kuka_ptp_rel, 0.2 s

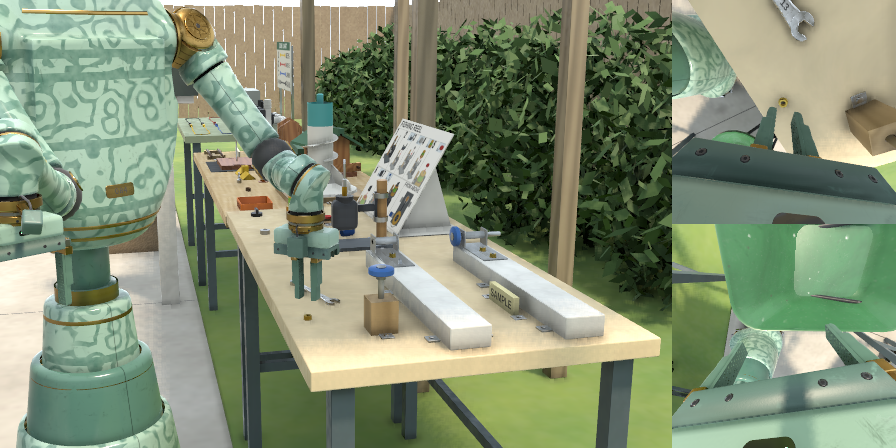R joints 34 -16 35 102 79 158 70, 429 -340 154, 0 0 -100, 0 -100 0, 110. L joints 32 21 -40 86 73 -119 3, 449 187 54, 0 1 -100, 96 29 0, 22. Torso joints 427. Base. Camera 1473 -839 511, -66 72 -22, 73 68 0

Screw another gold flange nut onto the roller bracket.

L: PTP_REL {A1 0.05, A2 -0.73, A3 -0.36, A4 -1.91, A5 -1.31, A6 1.84, A7 -0.69}
